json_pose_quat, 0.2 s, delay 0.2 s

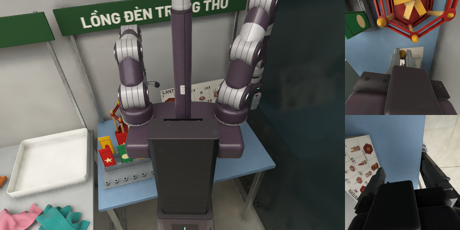R 260 -311 379, 0 0 -100, -93 -38 0, 94. L 415 236 224, -1 -1 -100, 100 -1 -1, 16. Base. Camera -637 -10 1140, 72 6 -69, 4 -100 -5
{"right": {"position": [0.260, -0.311, 0.379], "rotation": [0.001, -0.830, 0.557, 0.001], "gripper": 0.094}, "left": {"position": [0.415, 0.236, 0.224], "rotation": [0.000, 0.711, 0.704, -0.005], "gripper": 0.016}, "base": [0.000, 0.000, 0.000]}

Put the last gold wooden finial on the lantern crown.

{"right": {"rotation": [0.001, -0.830, 0.557, 0.000]}, "left": {"position": [0.480, 0.307, 0.224], "rotation": [-0.003, 0.608, 0.794, -0.002], "gripper": 0.000}}
